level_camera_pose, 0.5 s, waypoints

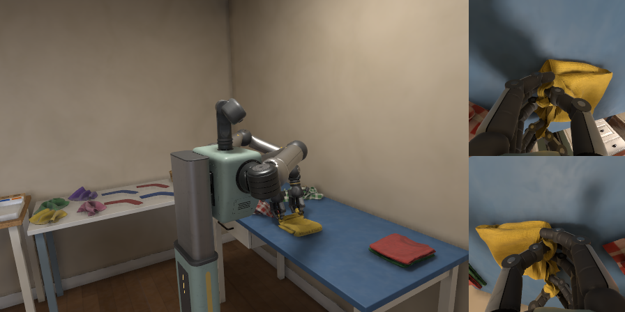R 218 669 1542, 17 96 -22, -41 27 87, 1, tips 0 -3 141, 23 -2 141, 0 15 148, -23 5 144. L 326 669 1597, 8 96 -27, 45 -28 -85, 0, tips 0 3 142, 23 3 142, 0 -15 148, -23 -4 145. Base. Camera 1559, -1 21 98, 100 5 0
R554667635517596478459527587001t500500500i500500500m500500500r500500500 L582667649508596473545472415000t500500500i500500500m500500500r500500500 B500500500

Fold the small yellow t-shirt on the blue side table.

R554668635517596478459527587000t500515491m500482494r500493497 L581669650508596473545472415000t500485491m500519493r500507496
